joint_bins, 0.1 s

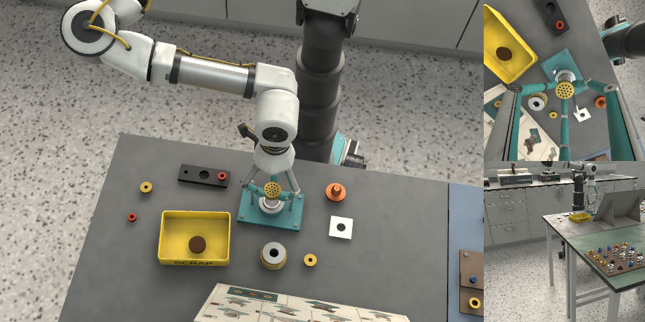R joints 74 29 -108 128 63 -79 -26, 375 -8 889, 0 1 -100, -63 78 0, 34, tips 0 -22 199, 20 12 199, -21 12 199. Torso joints 477. Base. Camera 941 133 2065, -46 -17 -87, -33 94 -1

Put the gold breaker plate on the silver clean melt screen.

126 127 127 126 126 130 127 28 128 128 128 128 128 128 128 128 128 128 128 128 128
